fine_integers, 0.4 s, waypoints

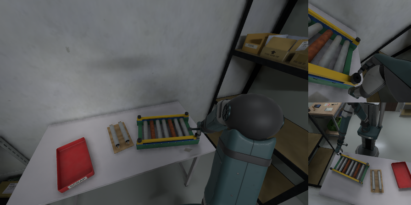R 519 -177 104, -1 0 -100, 92 -39 -1, 29, tips 15 16 125, 15 76 126, 6 44 74. Base. Head -5 37. Camera 27 165 760, 80 -8 -60, -9 -100 0
51948,-17677,10399,-26122,-17339,59,2945,1534,1562,12487,1521,7635,12580,642,4380,7446,0,0,0,-937,6379

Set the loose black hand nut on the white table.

52198,-17581,10395,-26110,-17371,38,2649,1534,1807,12464,1518,7553,12576,543,4380,7446,-12,0,-8,-937,6380
